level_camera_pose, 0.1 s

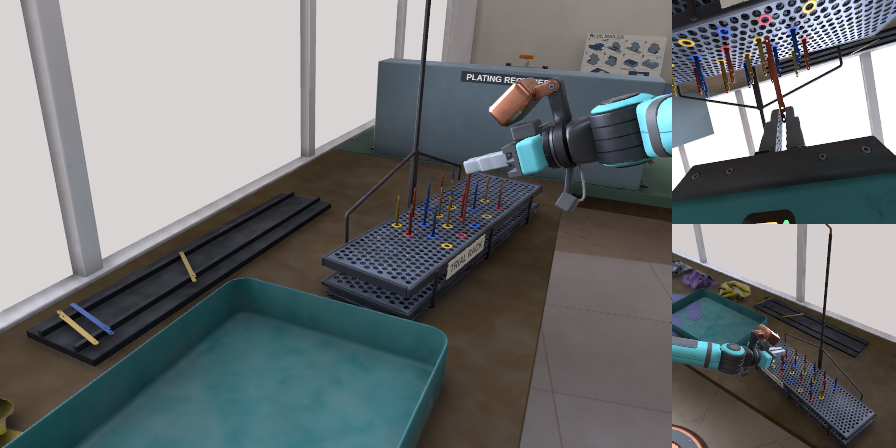R 230 246 828, -73 40 55, -60 0 -80, 7. Base. Camera 438, 1 39 92, 100 -2 0
R557562457427540555440500420007 B500500500

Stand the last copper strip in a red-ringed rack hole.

R557564457427540555440500420005
